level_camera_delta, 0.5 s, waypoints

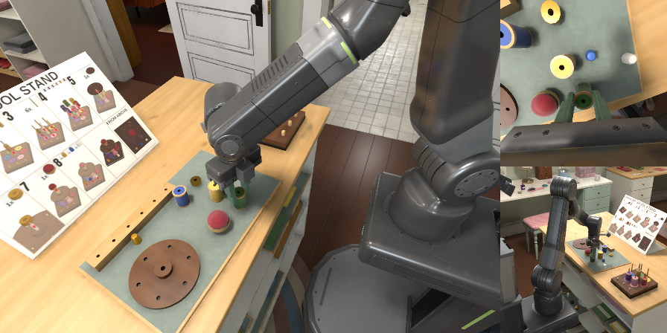R -57 492 403, 0 100 0, 73 0 68, 30. Base. Camera 541, -5 71 70, 100 6 0

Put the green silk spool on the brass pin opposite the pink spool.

R500477519500498500490 B500500500
